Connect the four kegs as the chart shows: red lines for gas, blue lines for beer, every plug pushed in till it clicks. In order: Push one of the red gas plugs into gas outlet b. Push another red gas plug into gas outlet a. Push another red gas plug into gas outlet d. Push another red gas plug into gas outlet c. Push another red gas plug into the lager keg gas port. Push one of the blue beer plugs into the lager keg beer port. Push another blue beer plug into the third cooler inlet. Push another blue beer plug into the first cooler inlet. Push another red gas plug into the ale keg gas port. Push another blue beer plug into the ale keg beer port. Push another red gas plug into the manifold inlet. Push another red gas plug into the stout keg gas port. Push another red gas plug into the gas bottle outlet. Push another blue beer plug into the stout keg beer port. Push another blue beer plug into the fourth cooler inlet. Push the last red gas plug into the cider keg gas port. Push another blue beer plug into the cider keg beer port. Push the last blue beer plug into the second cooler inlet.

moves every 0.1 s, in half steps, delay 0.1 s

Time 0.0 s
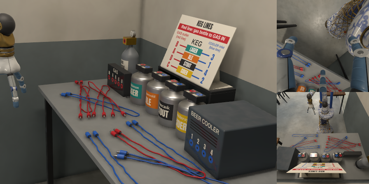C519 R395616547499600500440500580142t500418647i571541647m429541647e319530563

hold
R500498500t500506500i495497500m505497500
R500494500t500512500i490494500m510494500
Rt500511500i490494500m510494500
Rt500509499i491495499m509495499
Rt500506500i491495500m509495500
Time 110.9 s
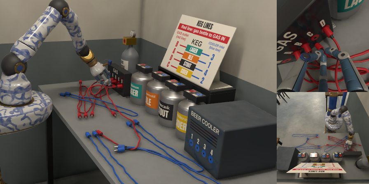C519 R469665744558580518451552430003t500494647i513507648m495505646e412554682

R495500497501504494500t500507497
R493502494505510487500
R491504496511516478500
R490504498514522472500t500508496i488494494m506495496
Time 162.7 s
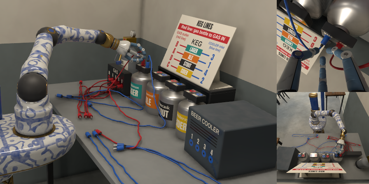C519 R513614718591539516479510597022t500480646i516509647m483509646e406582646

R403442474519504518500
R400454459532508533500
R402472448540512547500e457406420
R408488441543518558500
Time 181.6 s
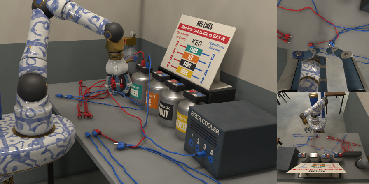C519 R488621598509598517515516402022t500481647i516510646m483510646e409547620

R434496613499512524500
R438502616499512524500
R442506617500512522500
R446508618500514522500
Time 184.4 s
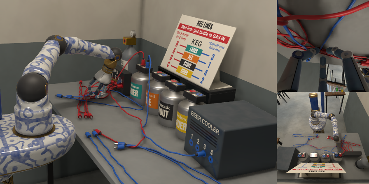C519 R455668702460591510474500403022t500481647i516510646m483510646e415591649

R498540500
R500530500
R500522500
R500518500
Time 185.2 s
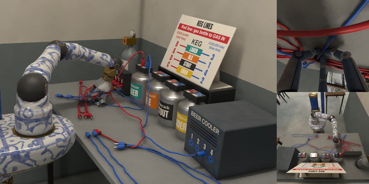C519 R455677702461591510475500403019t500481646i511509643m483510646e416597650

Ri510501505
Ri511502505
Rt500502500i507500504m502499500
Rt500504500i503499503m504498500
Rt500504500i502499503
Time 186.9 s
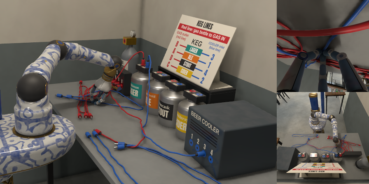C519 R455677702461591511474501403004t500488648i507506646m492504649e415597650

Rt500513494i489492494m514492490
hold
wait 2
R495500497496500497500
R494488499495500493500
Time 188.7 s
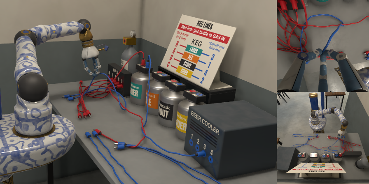C519 R454637700526596497485501401001t500489648i506505646m495504647e382587642

R507428487500446459500
R511436484503436466500
R514456482504426478500e451444439
R516472483504420491500e484414438
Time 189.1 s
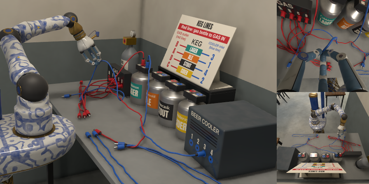C519 R456620698554583514524501403001t500489648i506506646m495504647e367583632

R518484483501418496500
R518488483500418498500
R517490485500416498500
R519492486500416500500e610394449
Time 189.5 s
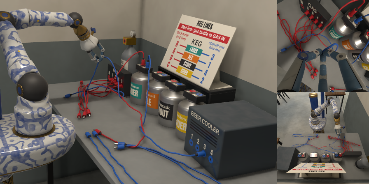C519 R459616696542581540569500428001t500489648i506506646m495504647e370561619

R522496484500416500500e620420463
R522496484500414500500e620446479
R522494482500414500500e614474501
R524494480498414500500m511494493e604498523
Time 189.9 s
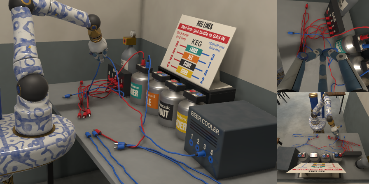C519 R463615693507581558599500488000t500489648i505506646m495502646e394543611

R525498478496414499500e596518540
R527500477494416499500e591530547
R525502477495426497500e579536542
R521504478495438497500e564534535
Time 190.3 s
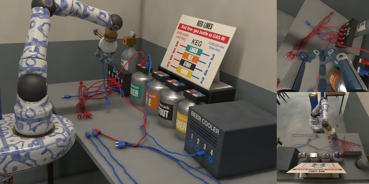C519 R467614689475583550588499547000t500489648i505506646m495502646e414545617

R512504482494456499500
R508504489496472499500
R503502495
hold
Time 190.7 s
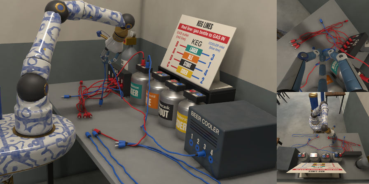C519 R469615685462585537569500572000t500490648i505506646m495502646e423551623

hold
hold
hold
hold
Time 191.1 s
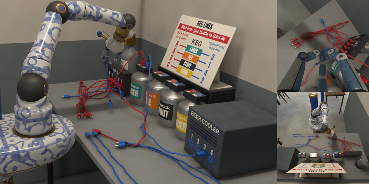C519 R469615685461585535567500574000t500490648i505506646m495502646e424551623

hold
hold
hold
hold
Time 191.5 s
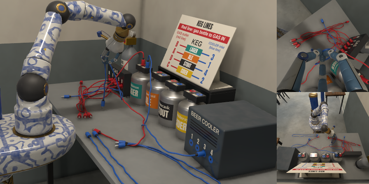C519 R469615685461585535567500574000t500490648i505506646m495502646e424551623

hold
hold
hold
hold
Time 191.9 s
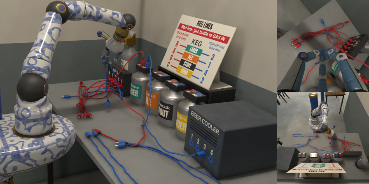C519 R469615685461585535567500574000t500490648i505506646m495502646e424551623

hold
hold
hold
hold
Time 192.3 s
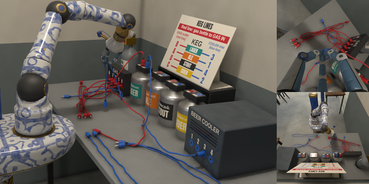C519 R469615685461585535567500574000t500490648i505506646m495502646e424551623

hold
hold
hold
hold
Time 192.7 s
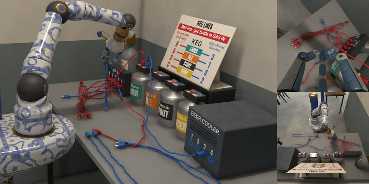C519 R469615685461585535567500574000t500490648i505506646m495502646e424551623

hold
hold
hold
hold
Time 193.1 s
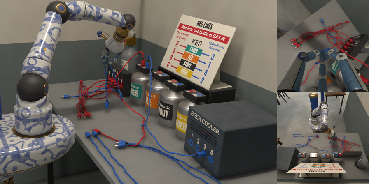C519 R469615685461585535567500574000t500490648i505506646m495502646e424551623

hold
hold
hold
hold
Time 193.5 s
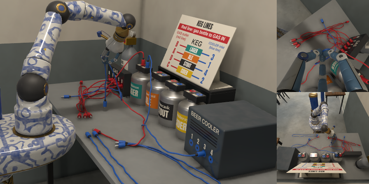C519 R469615685461585535567500574000t500490648i505506646m495502646e424551623

hold
R504498491
R506498479500504500500
R515496458500510500500
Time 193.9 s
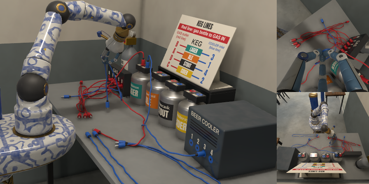C519 R470615684461585535567500574000t500490648i505506646m495502646e424551623

R520494441500514500500
R524496429500516500500e492474468
R526496424498518500500e492476468
R526498422498518500500e495476466
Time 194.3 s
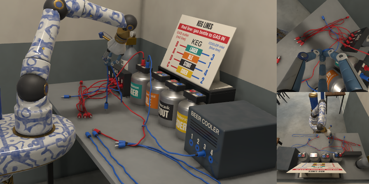C519 R474614673464585539574500568000t500490647i505506646m495502646e423546617

R528498420498516498500e499478465
R530498420496514499500
R530500424496514499500
R530502424496514499500
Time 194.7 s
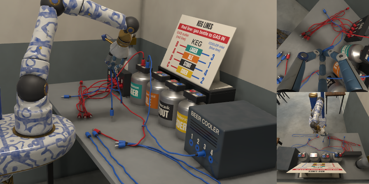C519 R480614656470585543581500558000t500490647i505506646m495502646e422541609

R528502422496514497500e505488476
R530502422496514497500e508492481
R532504423496512497500e511494484
R532506423494512499500t500510495i492492495m510496494e515496487
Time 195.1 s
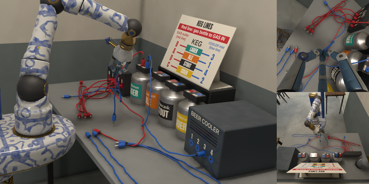C519 R486615640475586544587500549000t500490647i505506646m495502646e424538604

R529510426494512499500i493493495m509496495e514498491
R526514434491510496500i492492494m510496494
R520522451487508493500t500511495i491491494m511495494
R502540488479506492500t500511494i490491493m511495493
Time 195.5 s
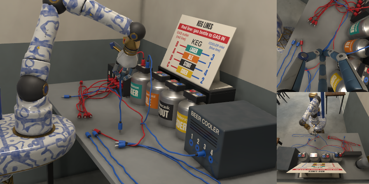C519 R492617625480588543591500542000t500490647i506506646m495502646e427538601

R484554527474502489500
R474556550474500489500e457520552
R472552556478500489500e456526556
R471548562479500492500t500509496i492492495m509496495
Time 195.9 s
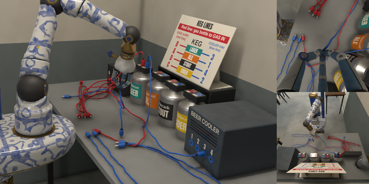C519 R491627627488595528592500540000t500491647i506506646m496502646e422540608

R470544565481500492500t500506497i495494497m506498497
R472542568482500490500t500505498i496495498m505498498
R472544568482500490500i496495497
R473550564481500492500e464550558
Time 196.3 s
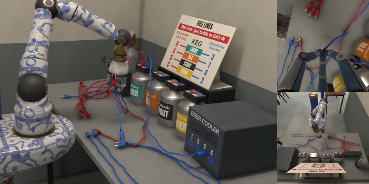C519 R486636638493598516592500540000t500491647i506506647m496502646e413547619

R476554560481500492500e465558560
R476558556480500490500
R477562553478500489500t500506497
R480566549478500489500
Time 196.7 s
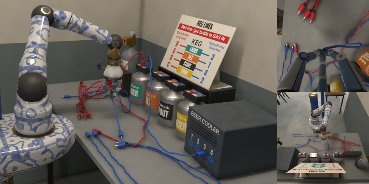C519 R480648653500600499592500540000t500491647i507506647m495502647e406559631

R483570545478500489500
R485572536480500490500e481578545
R488574528479500492500e484580540
R494568521483500493500m505498497e492570531
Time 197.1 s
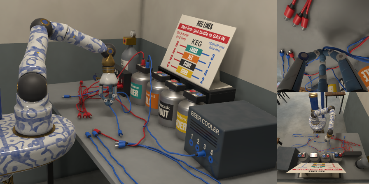C519 R476663661508598482592500539000t500491647i506506647m496502647e401574642

R495558513487500493500
R496540507491500494500i494496497
R499524504495500497500t500506497i493495496m508496496
R500510502t500507497i492495496m509496495
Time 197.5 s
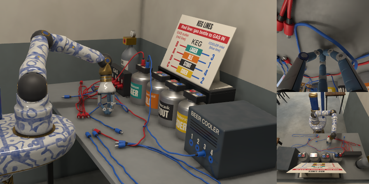C519 R475675664512595471592500539000t500491647i507505647m495502647e400587647

Rt500508496i491494495m510495494
Rt500509496i490494494m511494493
Rt500510495i489493493m512494492
hold
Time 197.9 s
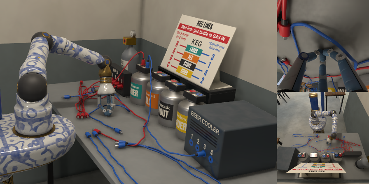C519 R475676665513595470592500539000t500492647i506504647m495502647e400588647

Rt500507496i491495494m510495494
Rt500496499i502501498m498502498
Rt500482500i516509500m483511500
Rt500481499i522512500m477514500
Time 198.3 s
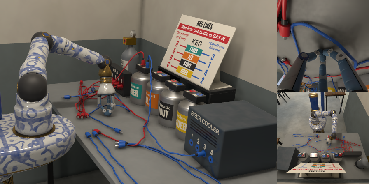C519 R475676665513595470592500539000t500491646i507504646m494503646e400588647

Rt500481500i519510501
Rt500490500i514508501m489506500
Ri511506502m496502500
Ri511506503
